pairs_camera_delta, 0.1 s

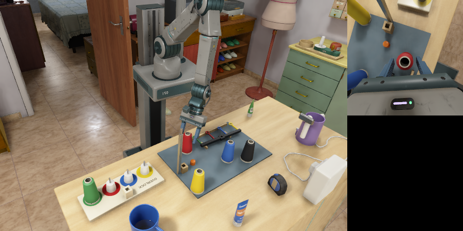R 65 102 1169, -24 94 25, -85 -33 42, 60. Base. Camera 839, 3 -82 -58

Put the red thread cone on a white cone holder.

position x=+0 y=-1 z=-1 rotation rx=+0.0 ry=+0.3 rz=-0.4 grip=-23 | base forward=+0 left=+0 turn_left=+0.0
